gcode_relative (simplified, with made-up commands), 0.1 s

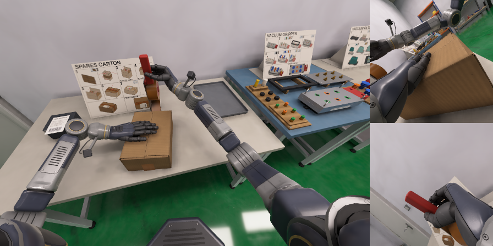R 675 128 1051, -1 98 20, 98 -3 21, 16, tips 16 30 124, 21 62 126, 4 61 125, -12 59 122, -27 59 109. L 473 183 811, 9 -45 -89, -18 87 -46, 29, tips 54 -104 74, 27 -144 96, 4 -153 102, -17 -145 97, -40 -123 85. Base. Head -3 47. Camera 113 -3 1319, 68 -4 -73, -5 -100 0

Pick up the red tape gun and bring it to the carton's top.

T1 G91 G1 X-11.1 Y0.1 Z-0.7 A0.0 B0.9 C0.0 S1.0
T2 G91 G1 X0.0 Y0.0 Z0.0 A0.0 B0.0 C0.0 S26.3
